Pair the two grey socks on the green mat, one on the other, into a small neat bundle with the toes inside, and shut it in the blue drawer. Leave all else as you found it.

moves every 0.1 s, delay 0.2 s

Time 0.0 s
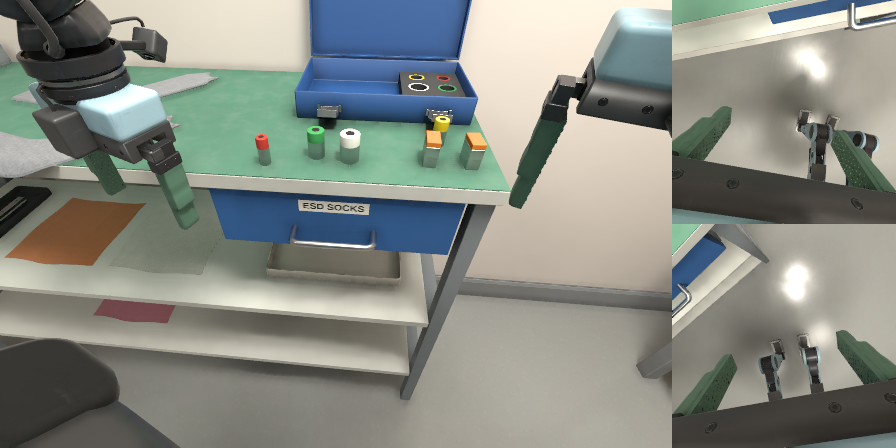C544 R549544291500600500588500453110e598508235 L447561316501600501588500452110e375508287 E528544

hold
R500498500 L500499500
R500495500e500502502 L500495500e500495499
R499490499e500501504 L500490500e500489498
R500485499e499496503 L500485499e500483498
R500481500e498491502 L500481499e500479497
R500478500e497489502 L500478500e500477497
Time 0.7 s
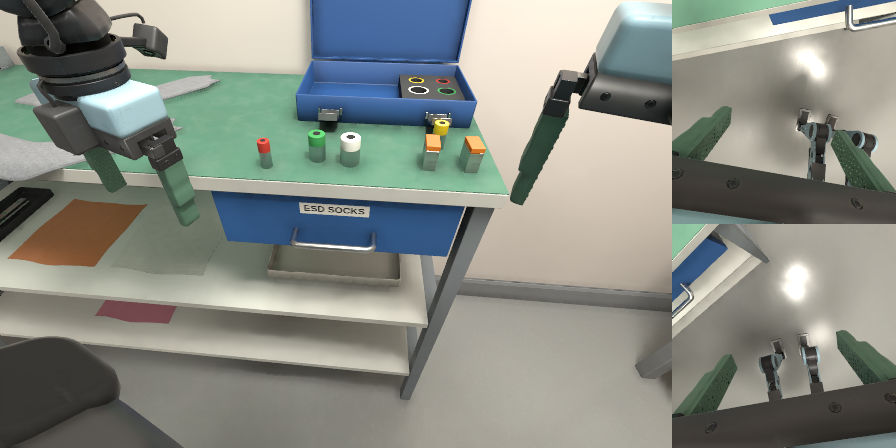C544 R550543292500600500588500453110e599511237 L447560317501600501588500452110e376508287 E528544

R500475500e496486502 L500475500e501476496
R500478500e497486500 L500478500501500500500e500478497
R499480500e497485500 L500480500e500478497
R499481500e497484500 L500480500e501477497
R500480500501500499500e497484499 L500480500e501477497
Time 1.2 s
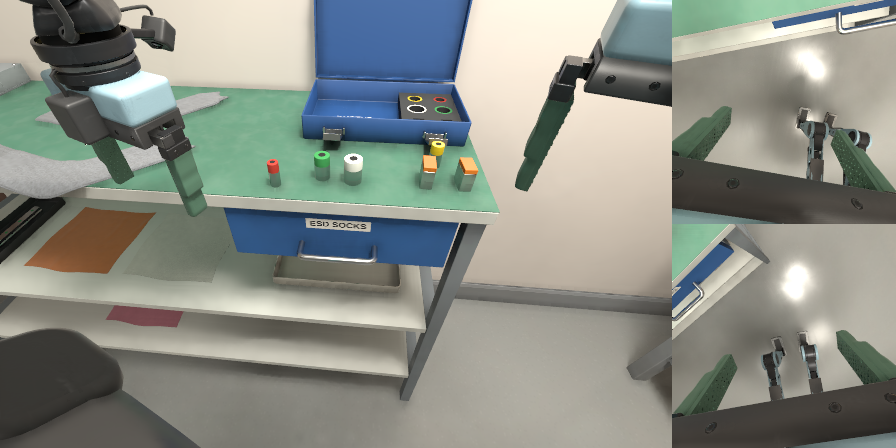C544 R551542295500600500588500453110e598515240 L449559320501600502588500452110e378507289 E528544

R501481500e498485499 L500481501e501479498
R500481500500500500500e498484499 L500482501e500480498
R500482500e498484499 L500482500e500480498
R500480500e497484500 L500479500e500479498
R500479500e497483499 L500479500e501478498
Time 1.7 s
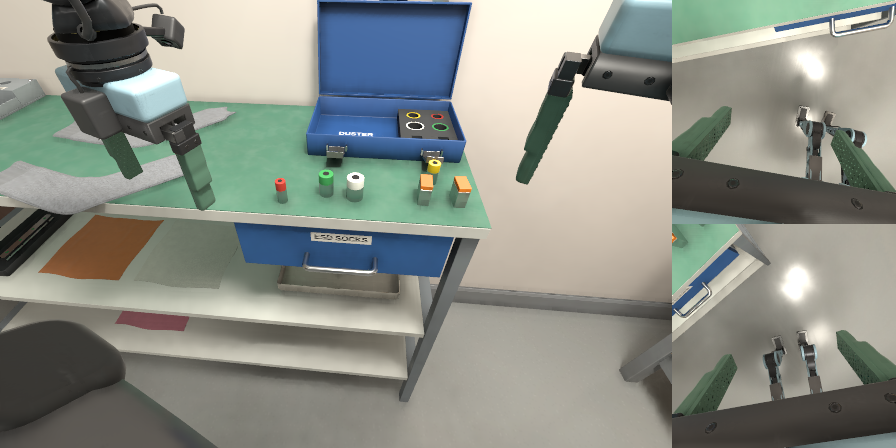C544 R552542297500600501588500452110e598517242 L450559322501600501588500452110e380505290 E528544

R500480500e498482499 L500480500e501478498
R500480500e497482499 L500480500e500478498
R500478500e497480499 L500478500e501477497
R500479500e497481498 L500479500e501477497
R500480500e498482498 L500480500e500478497
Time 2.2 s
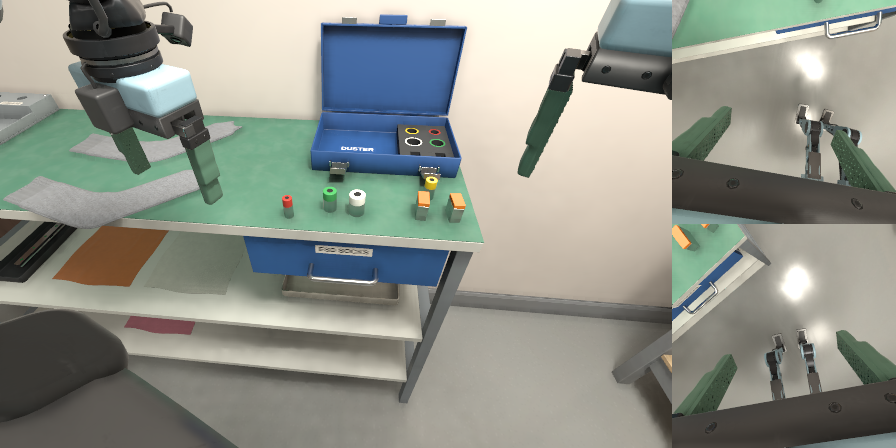C544 R554542300500600501588500453110e598518245 L452559325501600502588500452110e382505291 E528544

R500479500e497481498 L500480500e500478497
R500481500e497482498 L500480500e500478497
R500481500501500500500e497482498 L500481500e500478497
R500480500e497481497 L500480500e500477497
R499480500e496480497 L500481500e500476497
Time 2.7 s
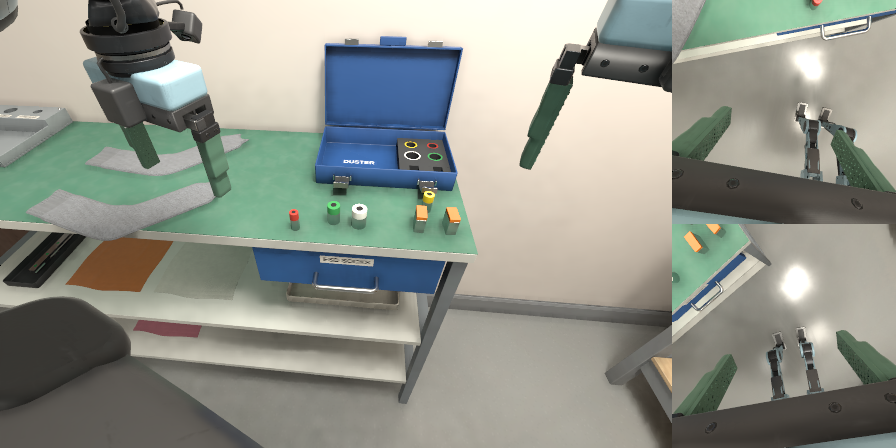C544 R556542303500600501588500453110e598519247 L453559328501600501588500452110e384504293 E528544

R499480500e495479497 L500480500501500499500e500474496
R500479500e495478496 L500479500e501472495
R500479500e494478495 L500479500500500500500e503471496
R500483500e494480495 L500483500e504472497
R501488501499500500500e494482494 L500487500e504474497
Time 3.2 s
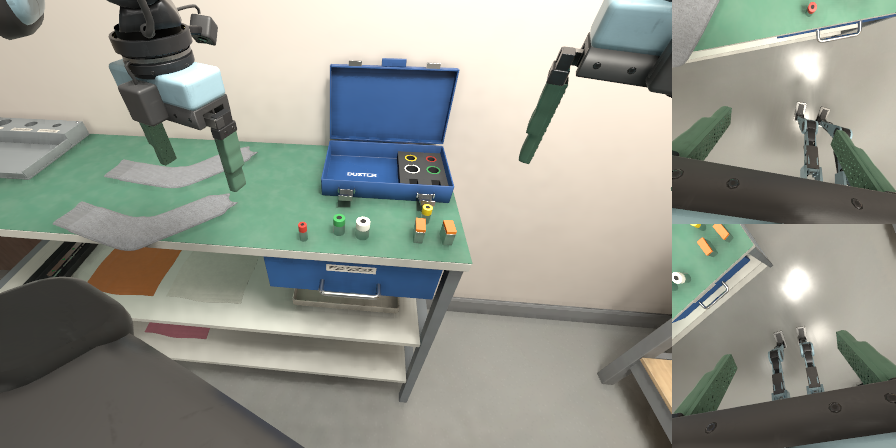C544 R559545309500600502588501453110e599522251 L457562334501600502588500452110e388503297 E528544

R501494501e495489496 L500492500499500500500e504482499
R501499501 L500498501499500501500e503492501
R501502501499500500500 L500502501
hold
hold
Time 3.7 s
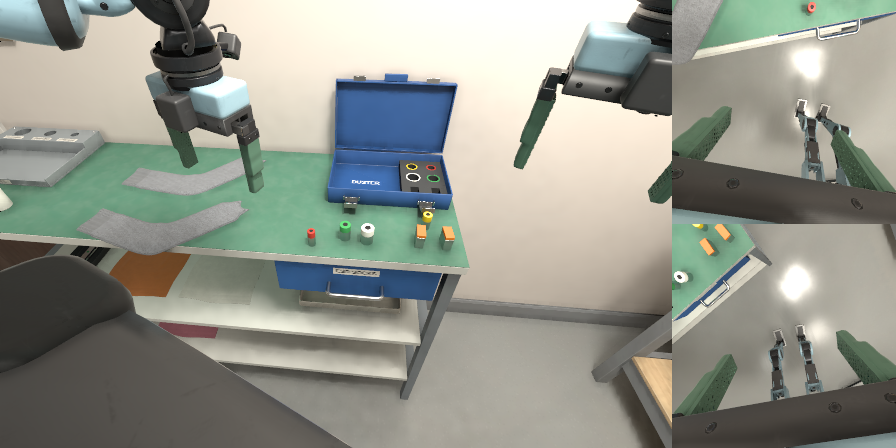C544 R562550315500600500588500453110e599525254 L459567340500600500588500452110e393503302 E528543

R499497499
hold
hold
B501502501
B502505502
B503508503
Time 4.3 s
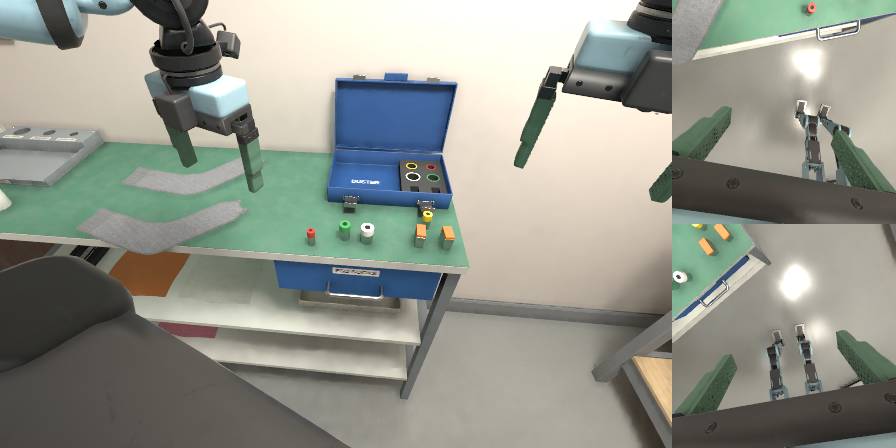C544 R562550315500600500588500453110e599525255 L459567339500600501588500452110e392503302 E528544

B504511504
B505513505
B506515506
B507517508
B508520509
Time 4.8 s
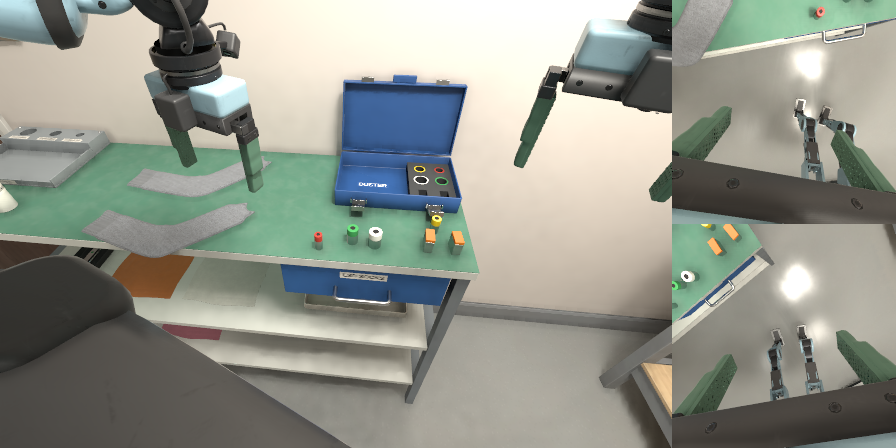C544 R562549315500600500588500453110e598525255 L459566339500600501588500452110e392503302 E528544

B509522509
B510524509
B511526511
R500500500 B512528512
B512530512
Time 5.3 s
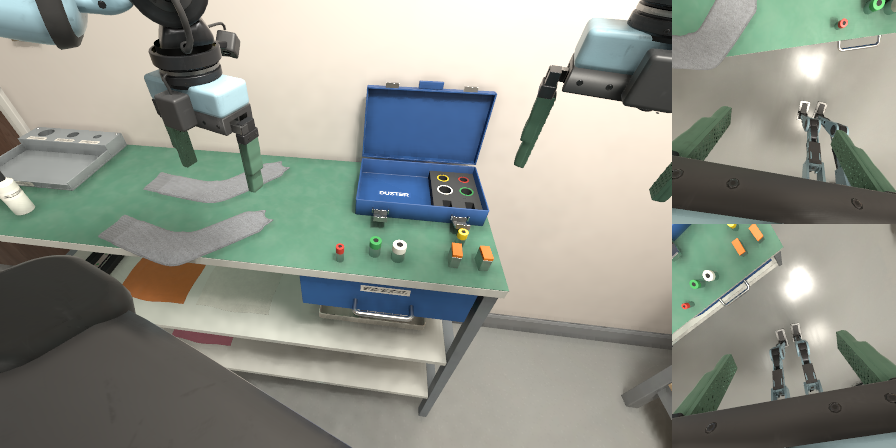C544 R562549315500600500588500453110e599525254 L459566339500600501588500452110e392503302 E528544

B512532513
B513534514
B514535514
B515536515
B515537515
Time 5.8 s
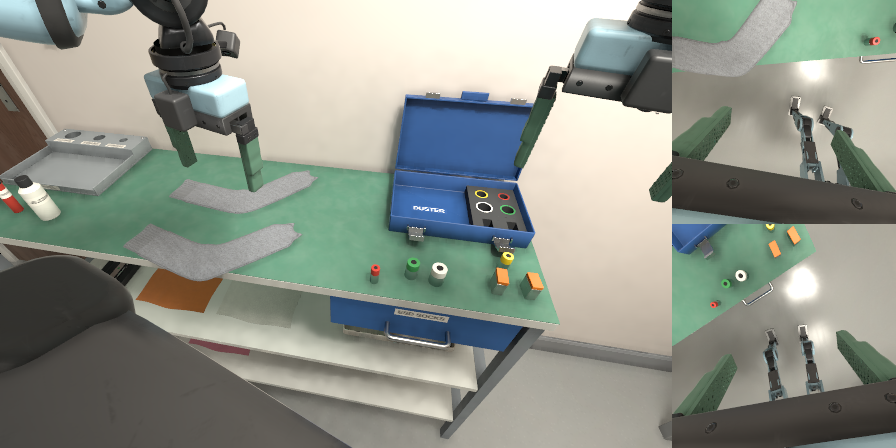C544 R562549315500600500588500453110e598525257 L459566340500600501588500452110e391503303 E528544

B515538516
B515538516
B515539516
B516540516
B516541517
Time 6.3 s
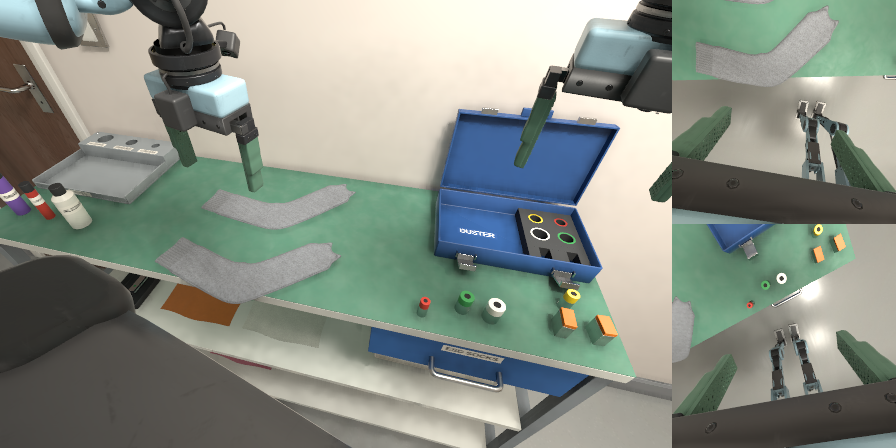C544 R562549315500600500588500453110e599525254 L459566339500600501588500452110e392503302 E528544

B516540517
B516540517
B516540516
B516540516
B516539516
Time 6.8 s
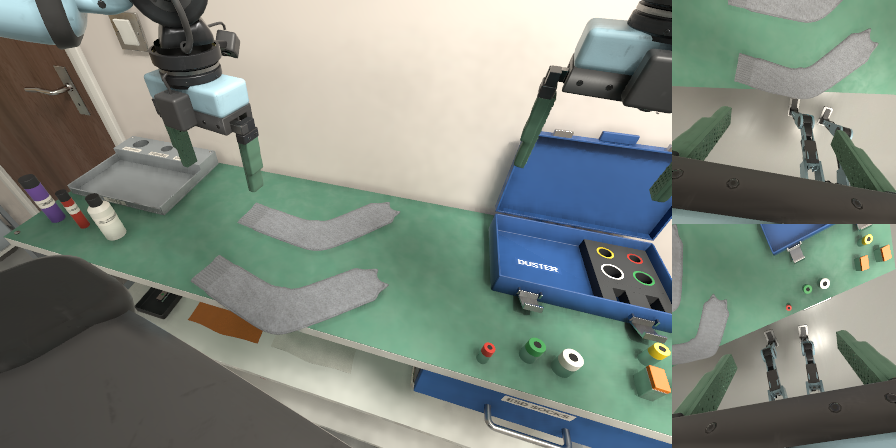C544 R562549315500600500588500453110e597525257 L459566339500600501588500452110e390503303 E528544

B515538516
B515538516
B515537515
B514535514
B513534514
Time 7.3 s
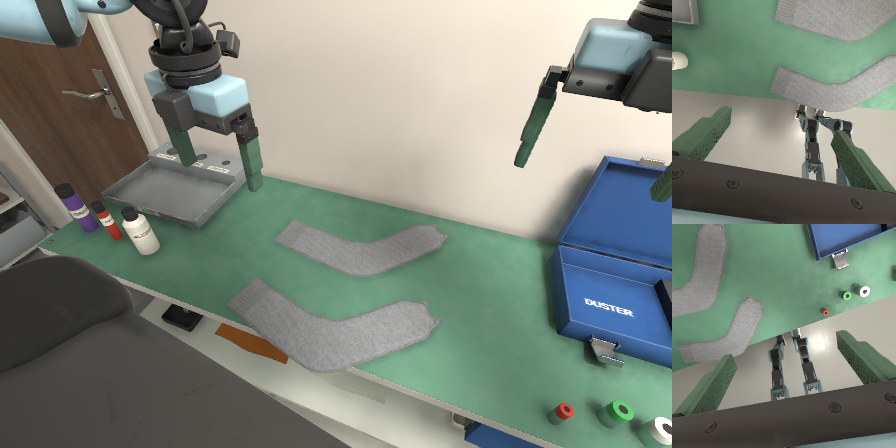C544 R562549315500600500588500453110e597525257 L459566339500600501588500452110e391503303 E528544

B513533514
B512531513
B512529512
B511527511
B510525510
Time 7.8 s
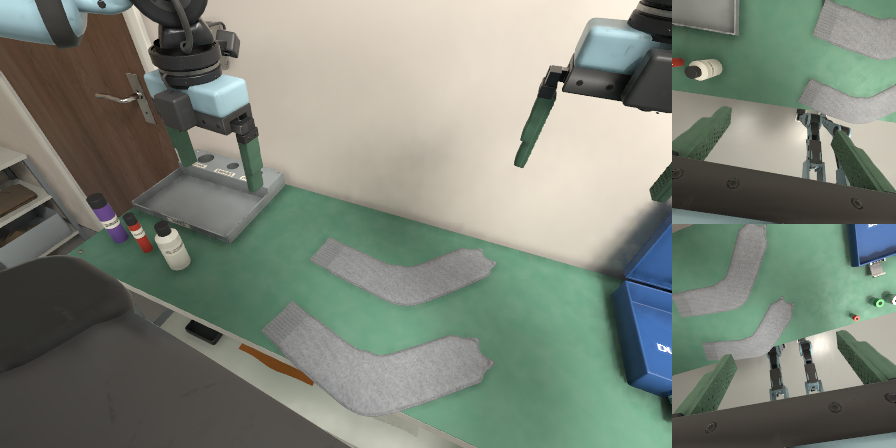C544 R562549314500600500588500453110e599525254 L459566339501600501588500452110e393503302 E528544

B509523509
B509521509
B508519508
B507516507
B505514506
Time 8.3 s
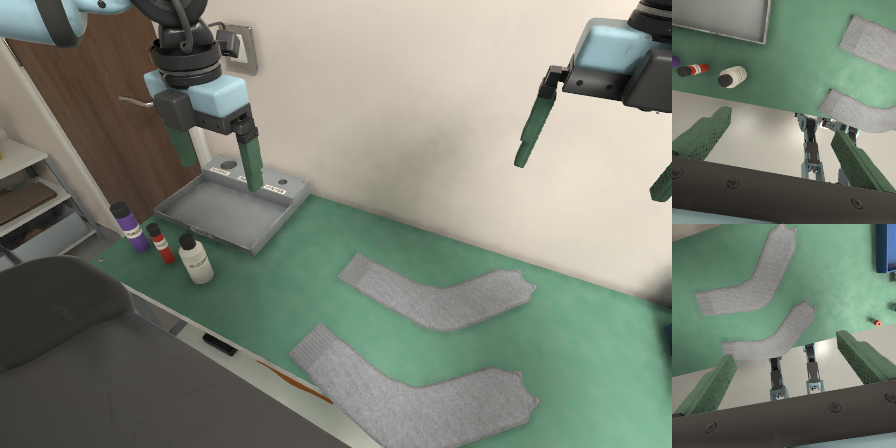C544 R562549314500600500588500453110e599525255 L459566339501600501588500452110e392503302 E528544

B504511505
B504509503
B503506502
B502504501
hold
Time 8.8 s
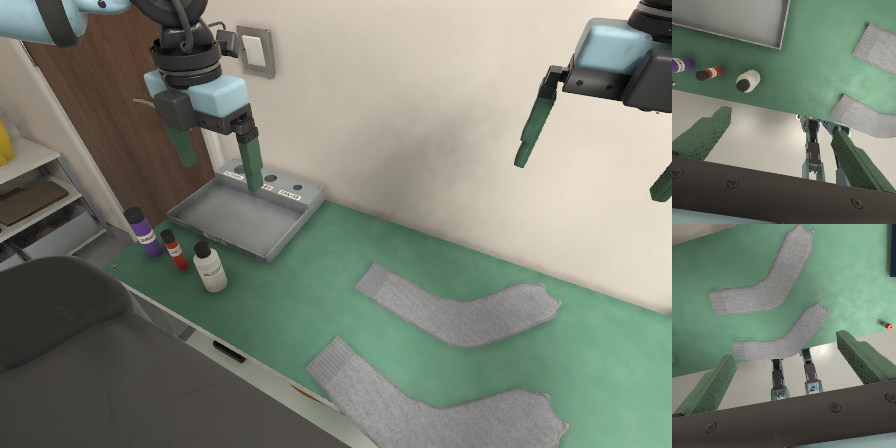C544 R562549315500600500588500453110e599525255 L459566339501600501588500452110e393503302 E528544

hold
hold
E488503
E461509
E430517
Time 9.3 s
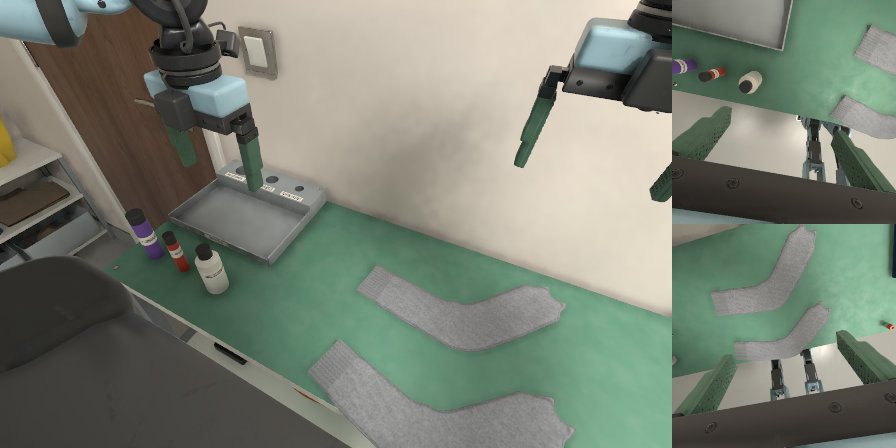C544 R562549315500600500588500453110e599525255 L459566339500600501588500453110e392503302 E528544

E407522
E405523
E425518
hold
hold
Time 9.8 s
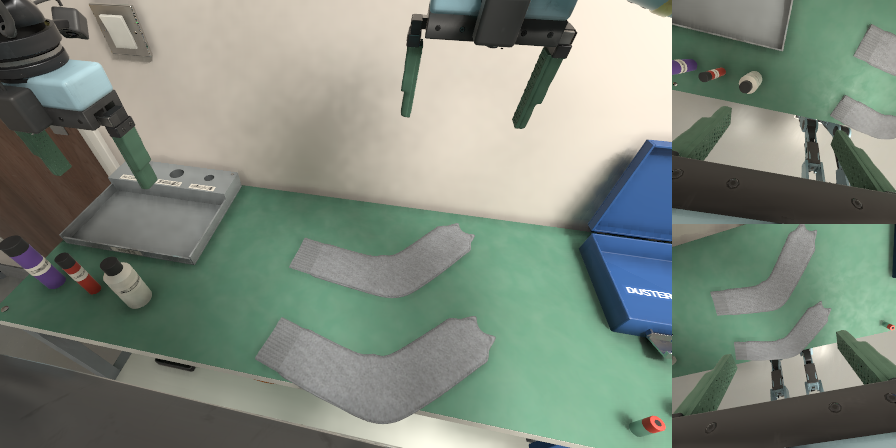C550 R519547334500600500600500494110e578522295 L416564314500600501600500494110e371501251 E504549

hold
hold
hold
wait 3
L498501499500499500500
L494502497501497499500
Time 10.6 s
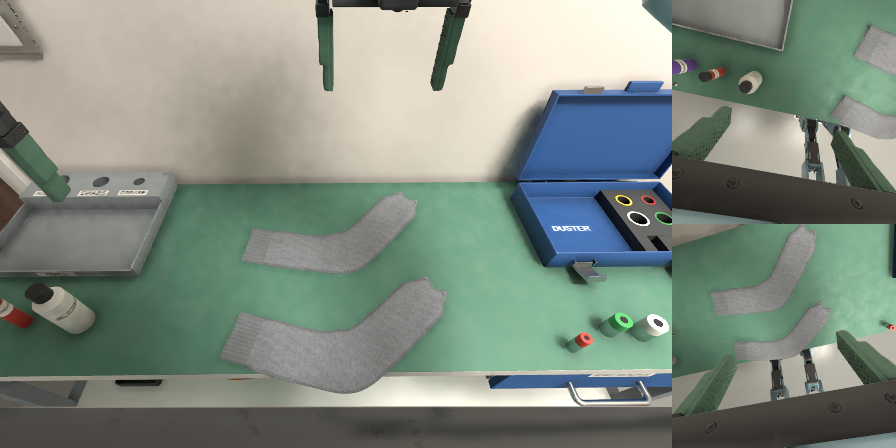C551 R512547335500600500600500500110e574522300 L410564308500600501600500500110e369500243 E500550

L490504495501494498500
L487506493501492497500
L486509491501491496500
L486512490501490495500
L487515489501489494500
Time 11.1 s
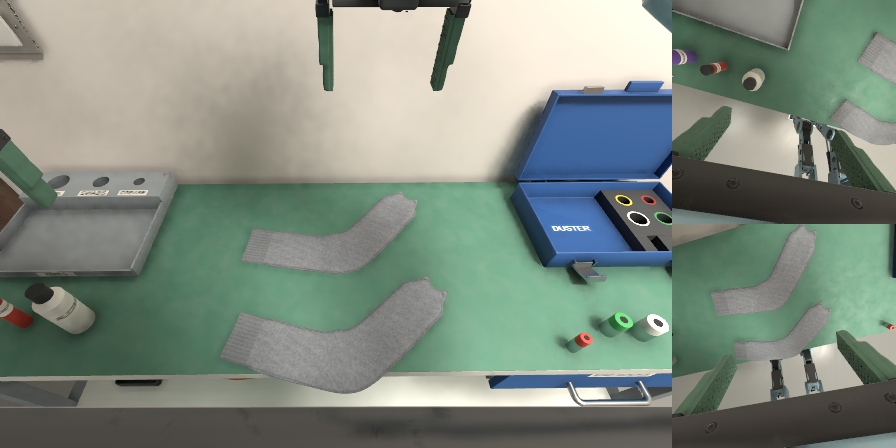C551 R512547335500600500600500500110e574522300 L405566305504600503599495512110e364507237 E500550

L491519488501488493500
L495521489501488492500
L501523490501490491500
L509525492500491491500e489545490
L516525494500492490500e495543496
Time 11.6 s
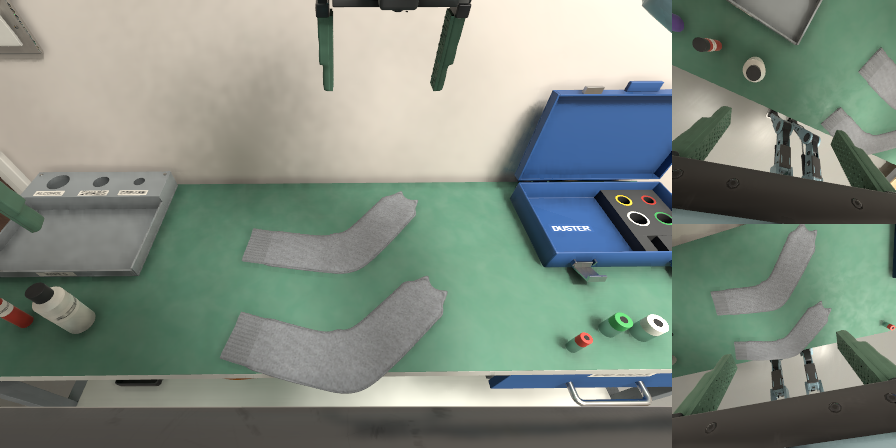C551 R512547335500600500600500500110e574522300 L402578299520598508592479533110e355528228 E500550

L522522497500494490500e496545499
L527520499500495490500e500547505
L531518500500497490500e503547510
L533512502501499491500e506541513
L533511501500499492500e508537514
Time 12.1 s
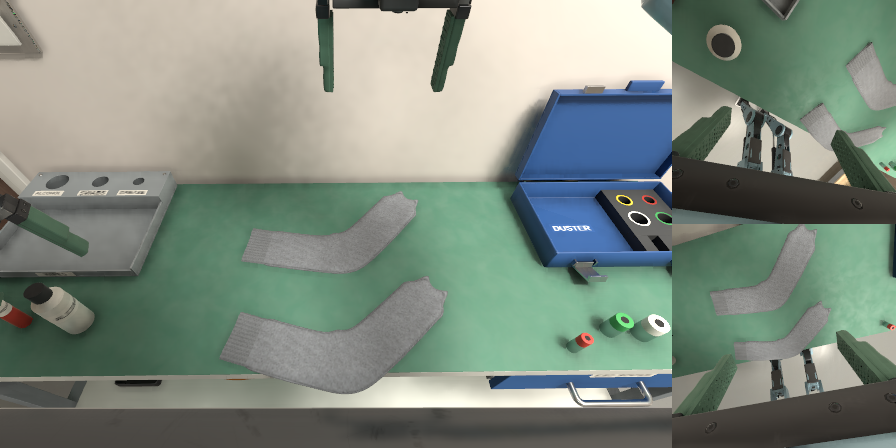C551 R512546335500600500600500500110e574522300 L414588298535593510584464541110e353553228 E500550

L532507501501500493500e509531515
L529504501501501494500
L524502501501501496500
L518500501501501497500
L512501500
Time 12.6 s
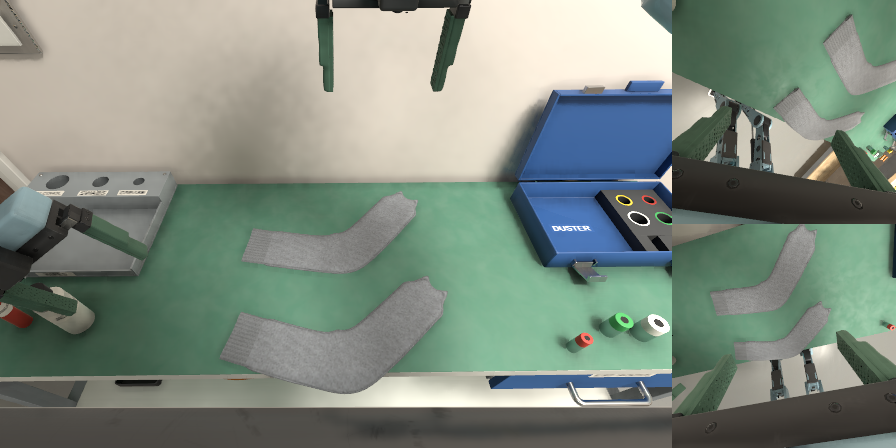C551 R512546335500600500600500500110e574522300 L430591298546588511579454540110e358569236 E500550

L506501500500500498500
L502500500500500499500
hold
hold
hold
R504514497500511499486e509499498 L507504502496489503485
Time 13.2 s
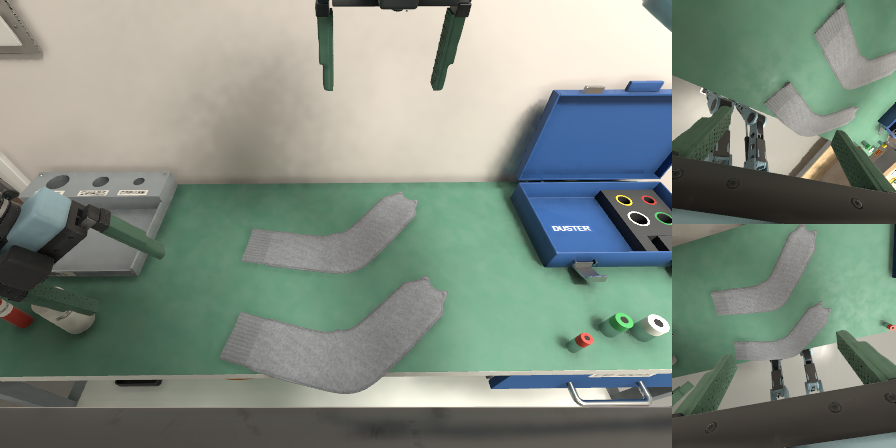C551 R512547335500600500600500500110e574522300 L433592298548587511578452540110e359571238 E500550

R507529494499522499472e519496495 L515508504492478506470
R511540492499526499500e523496494 L521510505490475508500
R513545491499526499481e522506497 L524511506490475508470
R512547490499526499500e521516499 L526511506490474508500
R512549490499526499486e519520500 L527513505490474508484e527508541
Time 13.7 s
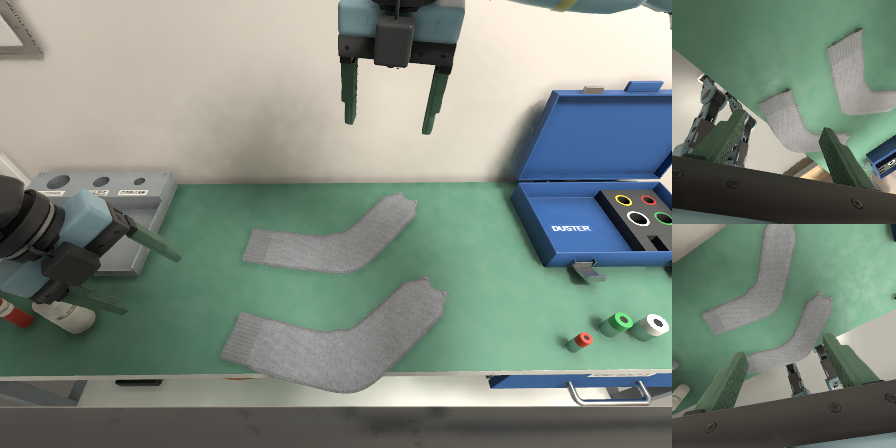C551 R516562332502600499594498465068e582522298 L441596301534593513563467570067e366579252 E500550

R512548490499526499500 L528513506491474508500e523494540
R512547489499526499488 L528514506491474507487e522487538
R512548489499526499500 L526517504490474507500e522487535
R512548490499526499500 L523520503490474507500e522487531
R511548490499525499500 L518524502491474507500e520488525
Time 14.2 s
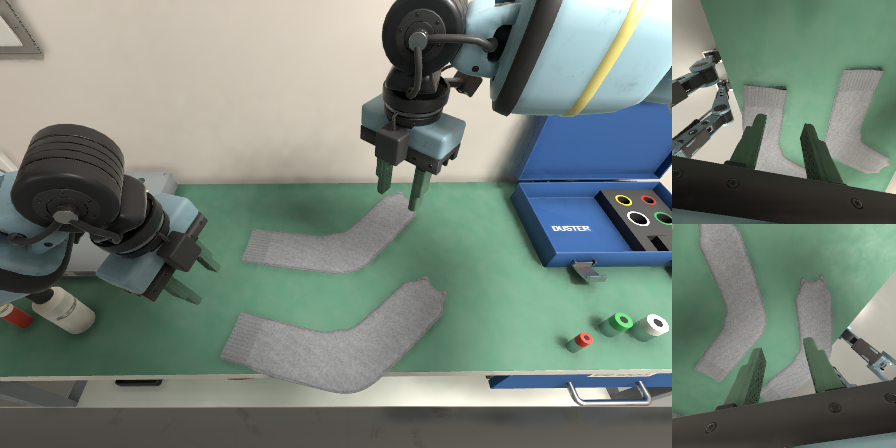C551 R522589326503600496566495425043e591533298 L456604304516599507525489596039e380577273 E500550

R511548490499525499500 L514527501491474507500e519496518
R510546490500524499500 L510527500491476507500e517499513
R509543491500521500500 L507524499492480506500e513501509
R508536493500512500500 L505520500496488503500
R507529494 L504518500
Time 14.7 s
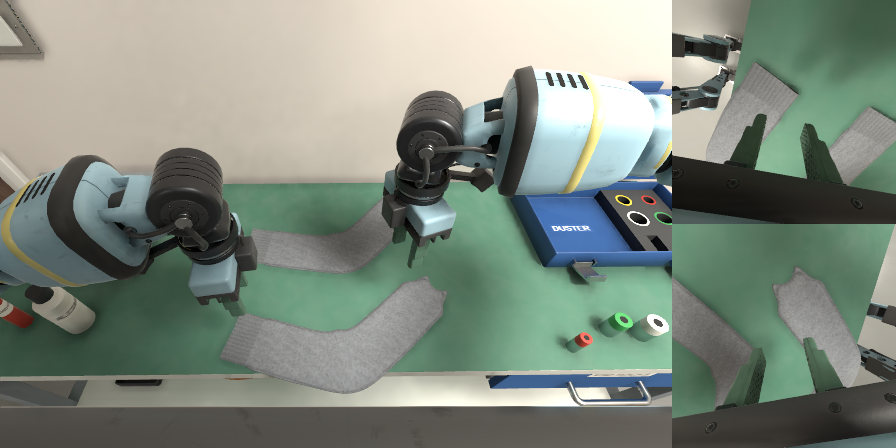C551 R528614321502600493527493404043e597545297 L463617304502600494480506598039e390574283 E500550

R503515497 L502510500
R501505499
hold
hold
R500511501 L501511500
R501521501 L501521500
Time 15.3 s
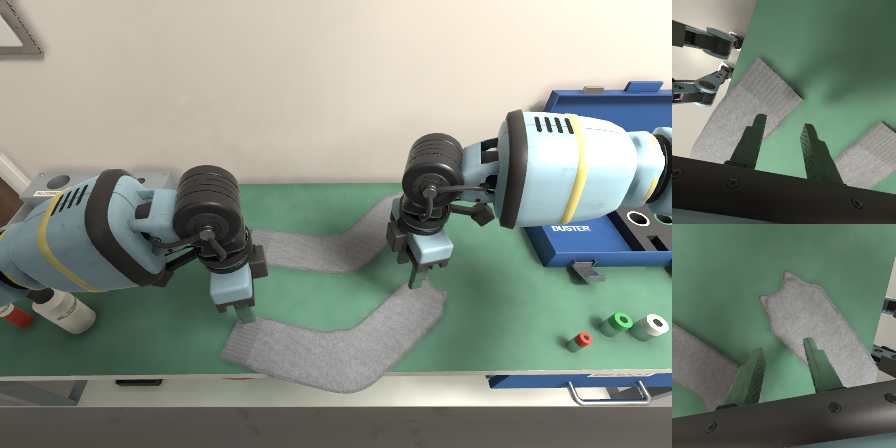C551 R530622320502600493524493403043e598549296 L464622305502600493477507597039e391577283 E500550

R501526500 L501526500
R501524501 L501524500
R501521501 L501521499
R501516501 L501516500
R500509500 L501509500
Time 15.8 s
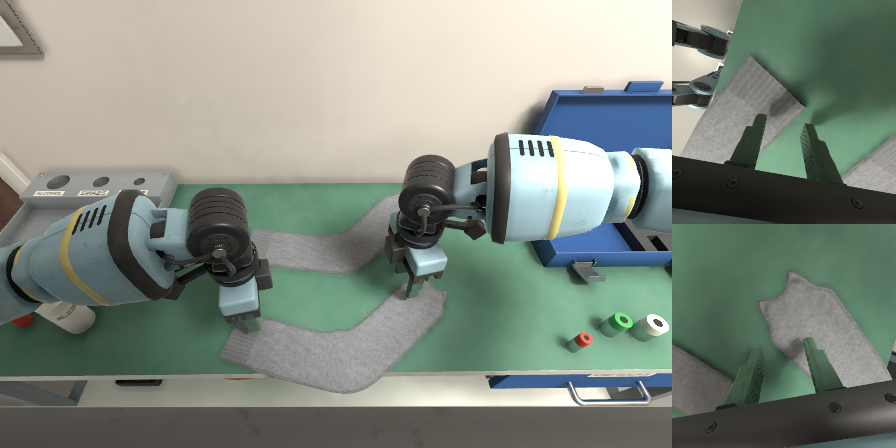C551 R530633320502600493524493403043e597555296 L465633304502600493477507597039e392582280 E500550

R500503500
hold
hold
hold
R501503497499500500486 L501504496499501500487
R502503493499500500472 L502504493499501500474
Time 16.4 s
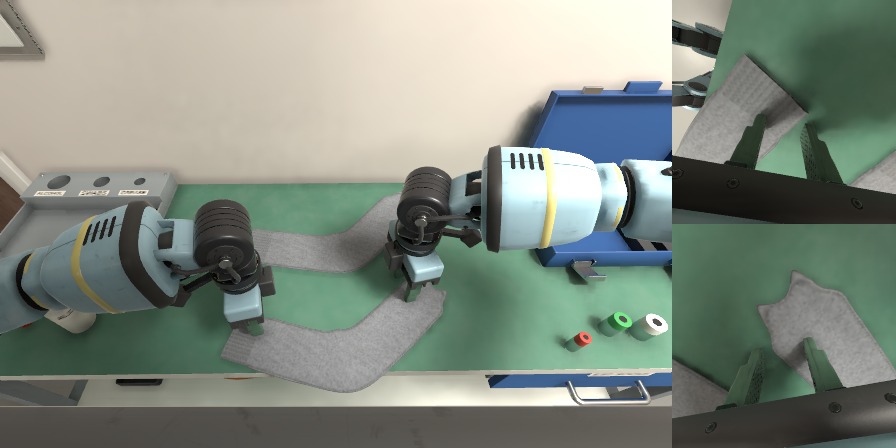C551 R530636321502600494523494403042e597557296 L465635305502600494476506597038e392582281 E500550

R503503490 L502504490498500500500
R503502489499500500490 L502503489498500500490
R502503490499500500493 L502503491499500500494
R502503491499500500495 L502503491499500500495
R502503494 L501503494
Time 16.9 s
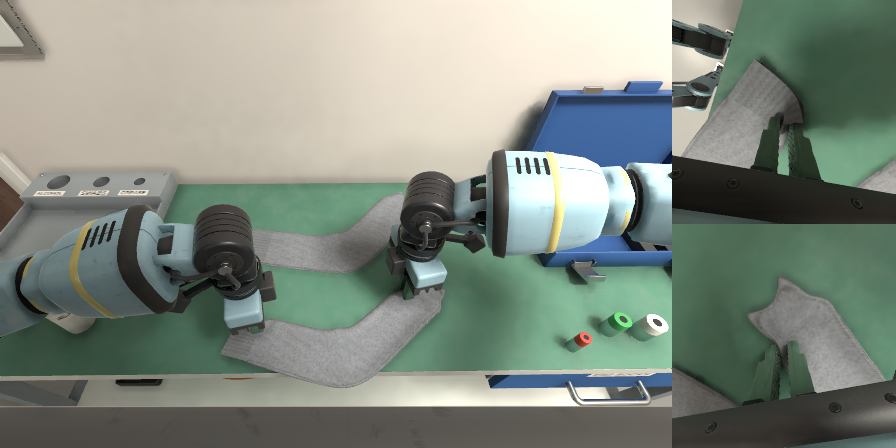C551 R531636317501600494523493403006e599557295 L466635302502600493477507597005e392583280 E500550

hold
hold
hold
R503490502500499499500 L503490500500499501500
R505476508501498500500 L506477504500498501500
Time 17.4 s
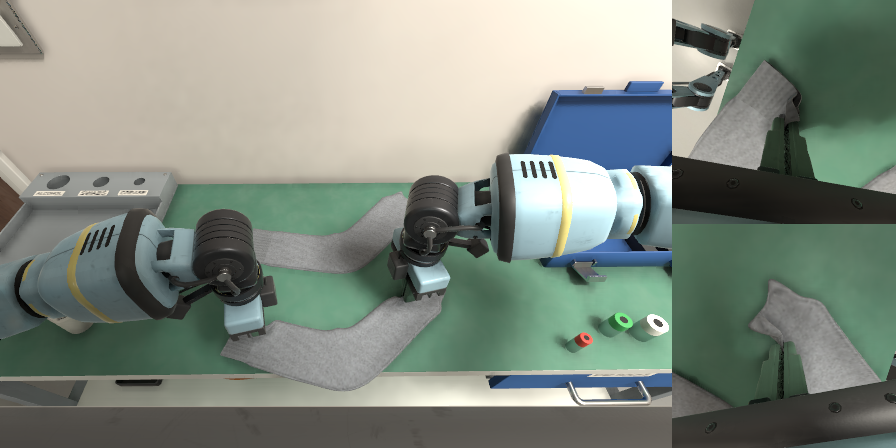C551 R532636316501600493523493403003e599556294 L466635300502600494476507597003e392583280 E500550

R505465515502497501500 L510466510502497500500
R506463517501497500500e504477499 L511464512502497500500
R507463520501497500500e504477499 L512464513501497501500e513480518
R508465521502497501500e504480499 L513465514501497501500e513472521
R508467522502497501500 L514467515502497501500e513469520
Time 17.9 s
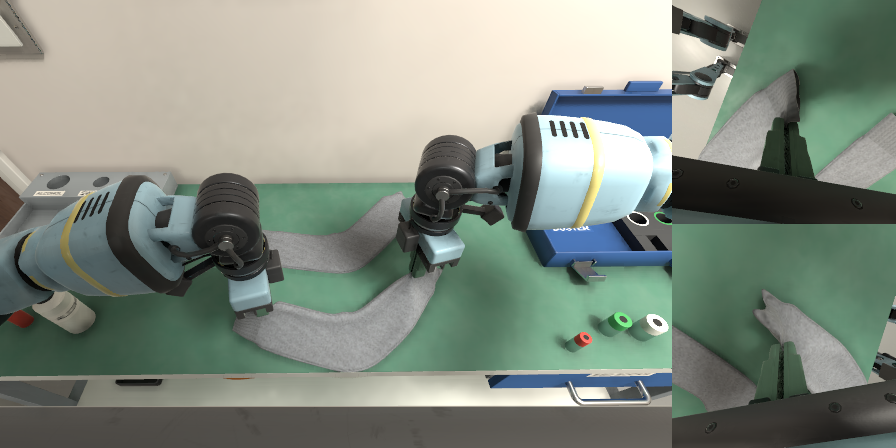C551 R535619323501600496528496404003e602547294 L471619305501600496472504596003e397576287 E500550

R509467523502497500500 L514467516502497501500e513467517
R508472522501497500500 L513471514501497500500e513472514
R506479518501497500500 L511478512501497500500e511477510
R503489510501498500500 L506489507e507487506
L502495503501499500500
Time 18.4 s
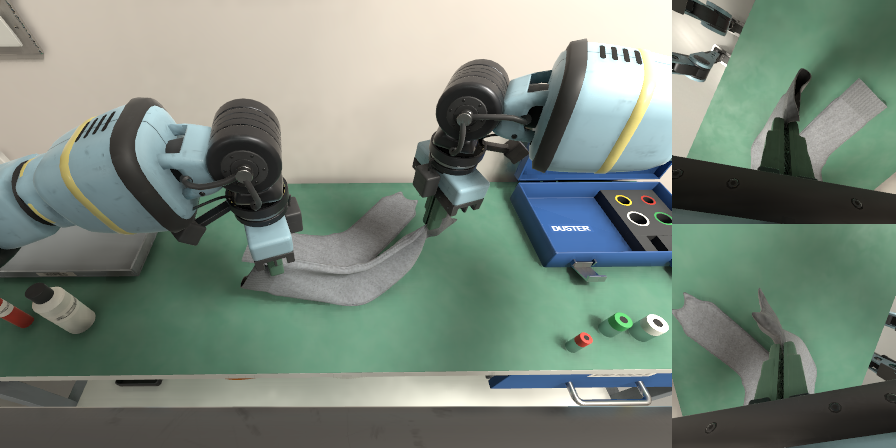C551 R539602335500600499534499406003e603539293 L478602313500600499466501594003e404561295 E500550

hold
hold
R500500500
hold
hold
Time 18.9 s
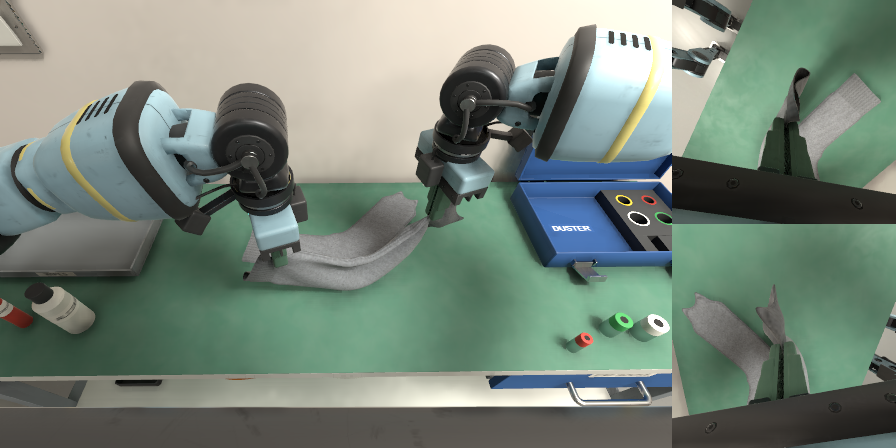C551 R539602335500600500534500406003e603538293 L478602313500600500466500594003e404559296 E500550

hold
hold
hold
hold
hold
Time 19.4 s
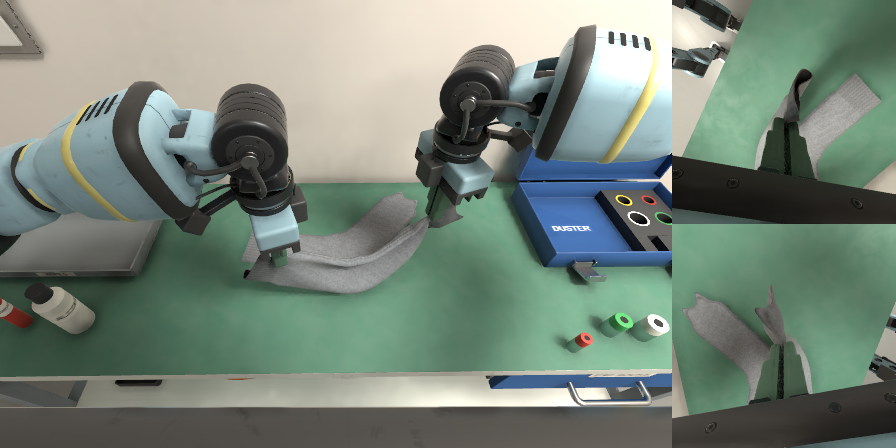C551 R539602335500600500534500406003e603538293 L478602313500600500466500594003e404559296 E500550

hold
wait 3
R497512510501500500500 L496512509
R494524520 L491524519
R492531524502499500500 L488531524
R492530526 L488530525
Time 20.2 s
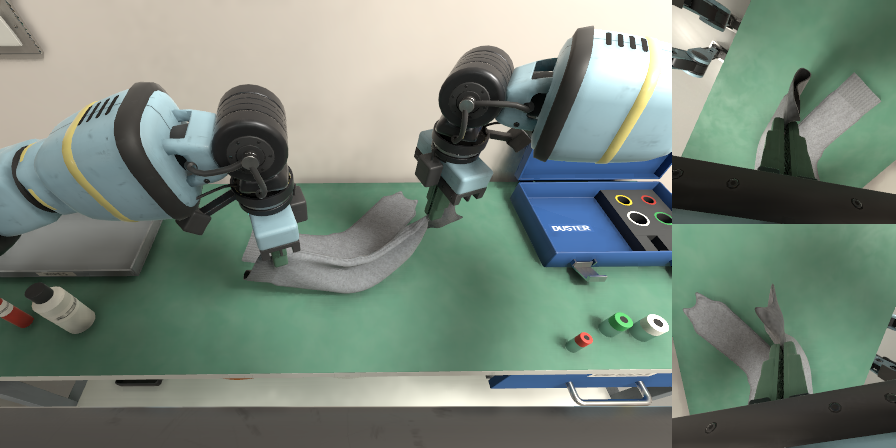C551 R538605338500600501534501406003e599541296 L477605316500600500466500594003e403562295 E500550

R492529526502500500500 L489529525
R492527527503500500500 L489528525
R490526528503500500500 L489527527
R490525530503500500500 L488525529
R489523531503500500500 L488523531
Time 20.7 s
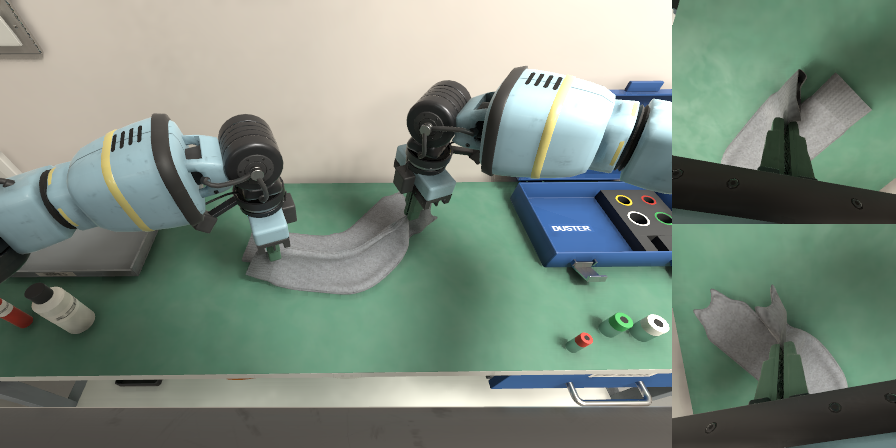C551 R534621352500600504535504406003e587550300 L471621329500600499465501594003e403567294 E500550

R489520531503500500500 L488521531
R489516530503500500500 L490517528501501500500
R490512526 L491512524
R493507517502500500500 L494507516501500500500
R497503509 L497503509
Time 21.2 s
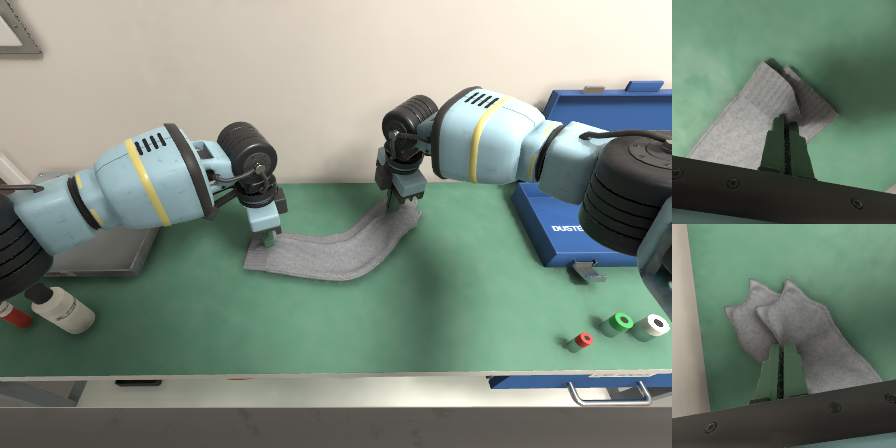C551 R528632368500600508534507406003e568559303 L465632345500600500466500594003e408570295 E500550

hold
L500500501
hold
hold
R500498500500500500515 L500498500500500500515
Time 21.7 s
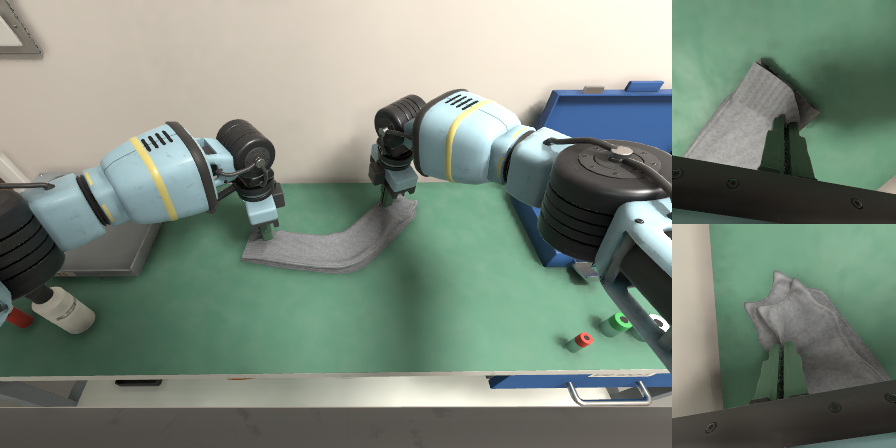C551 R526633372500600509534508406003e565560303 L464633349500600500466500594003e409570295 E500550

R500496500 L500496500
R500495500 L501495500
R500494500 L500494500
R500485501 L500485500
R500477501500501501509 L500476500500502500506
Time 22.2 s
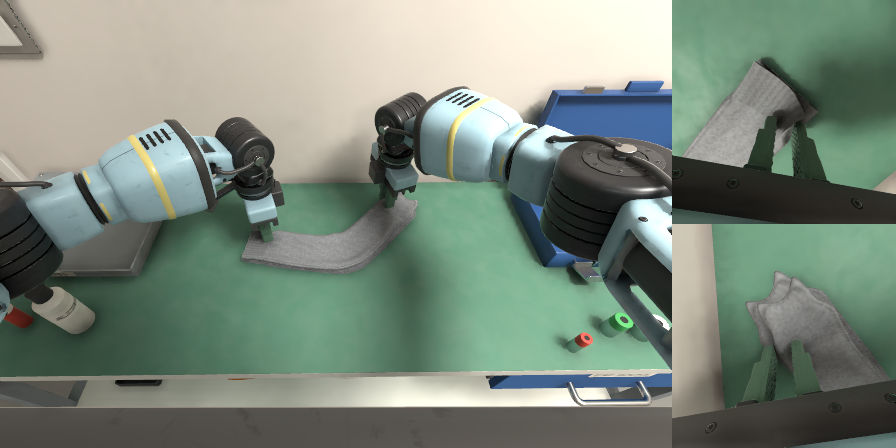C551 R526631372500600509534508406018e565559303 L464632349500600500466500594018e409569295 E500550

R500478500500508504500 L500474500499512500500
R500485499499516507508 L498476500498524501506
R503489500498519509500 L495476499498530501500
R506489501498519509508 L491476499498530500506
R508491501498520509500 L487478498498530500500
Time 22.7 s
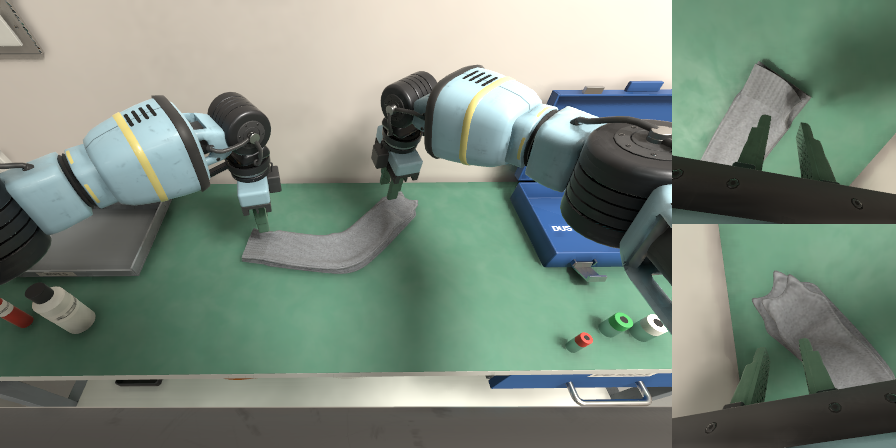C551 R527621372493599508515510402035e571554303 L463618349499600499495501600030e407562296 E500550

R510494501499520509509 L483481497499530500506
R512497501499519508500 L479484496499530500500
R511499502498519509500 L477487496498530501500
R509500502498519509500 L477489496498530501500
R510502502499520509500 L478491496498530500500
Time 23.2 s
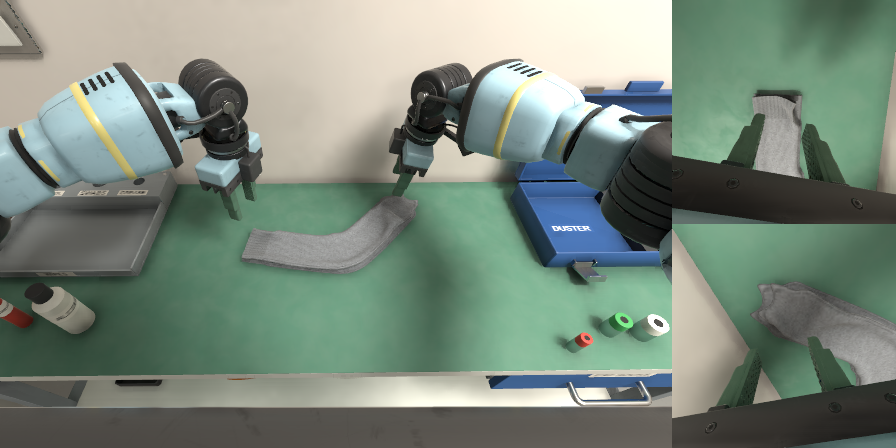C551 R532618373481598510481507402052e582554301 L455609347497600498545503589042e399556294 E500550

R509501502499520509500 L480491496498531500500
R508500501499519509500 L483492497498531501500
R506500501499519508500 L486493498498530501500
R506501502498518508500 L488495498498528501500
R504501502499511505500 L492497499499518500500
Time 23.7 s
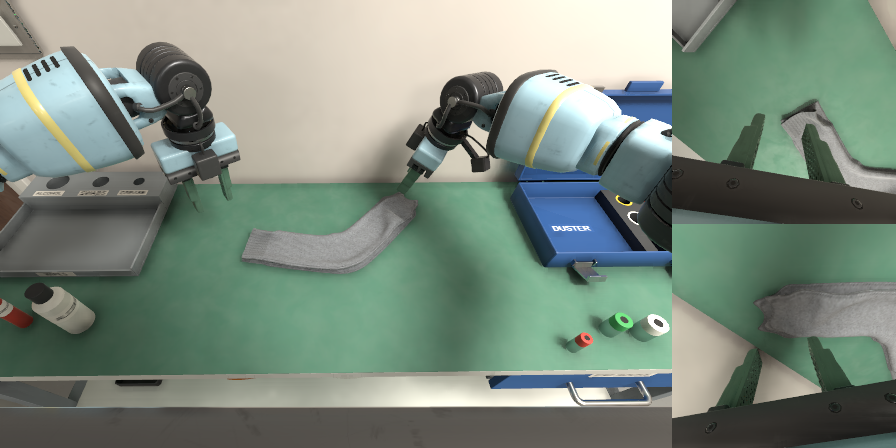C551 R536618374470594517446498416052e592556298 L444604345494600498586506550042e393553291 E500550

R501500500500504502500
hold
R500500500
R500502500
R500513500e496502501
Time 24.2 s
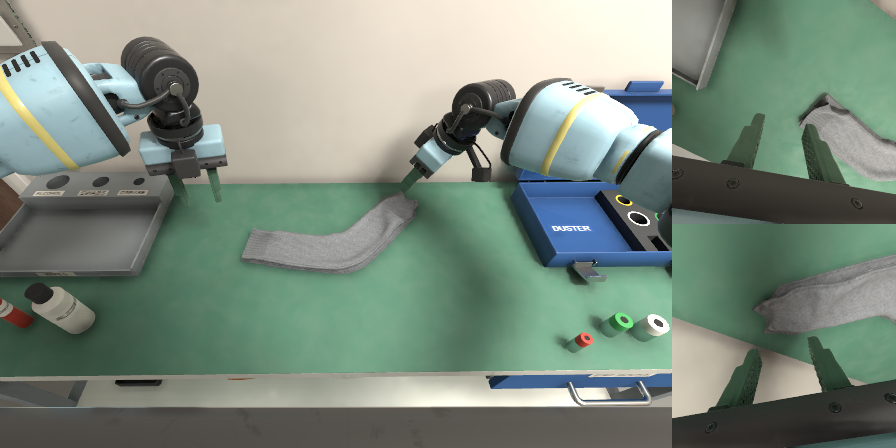C551 R538619374467592520435493424052e594557297 L441603345494600498595507531042e391552290 E500550

R500524501e493508501
R500530501500500499500e492514501
R500531500
R500525501
R500519501500500500484
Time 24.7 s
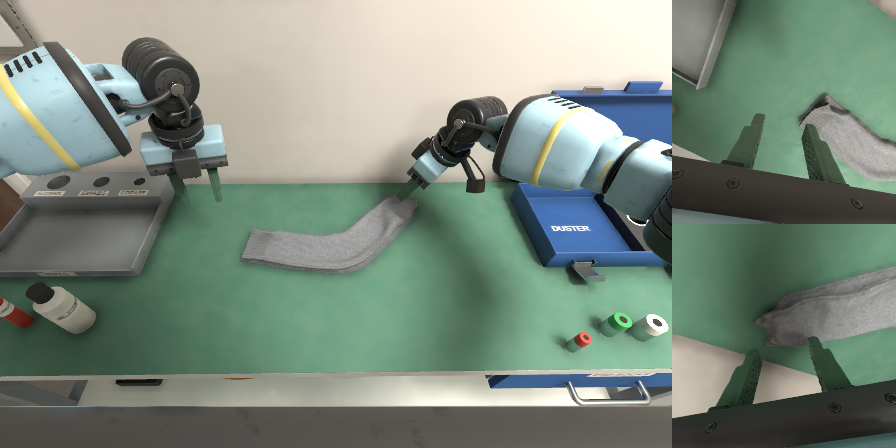C551 R538631374467592520435494424052e591562297 L441603345494600498595507531042e391552290 E500550

R496511497
R494505493500500500468
R494506492
R495506493500500499490
R494506492500499499491
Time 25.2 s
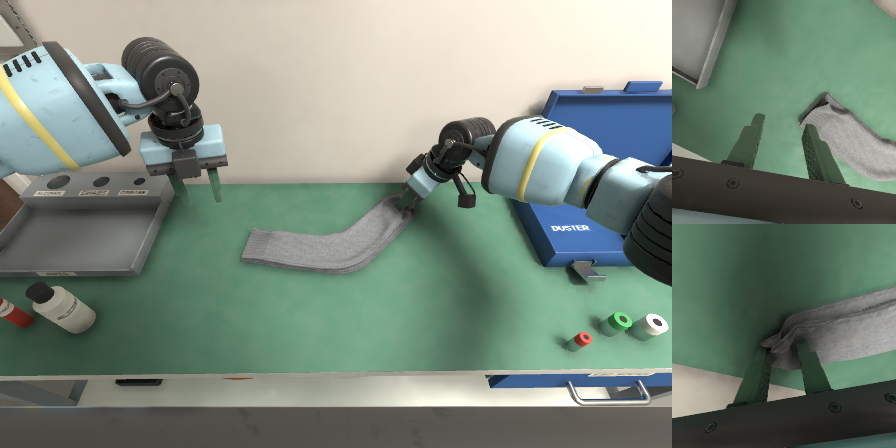C551 R536635373467592520435494424018e591565297 L441603345494600498595507531042e392552291 E500550

R493507492500500500494
R495507494499500500500
hold
R498507496
hold
